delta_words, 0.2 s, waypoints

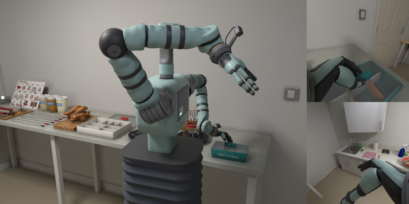R 272 145 747, 73 67 -16, -32 12 -94, 81, tips 13 -10 103, 18 89 104, 3 90 105. L 451 670 1558, 57 71 -41, -56 -2 -83, 11, tips 14 -28 105, 18 -52 104, 3 -50 101. Base. Camera 1633, -1 25 97, 100 2 0

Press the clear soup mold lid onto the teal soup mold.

R right 0 L down 5 near 1 tipaway 0 close 11t500484495i499507497m500507496 B500500500
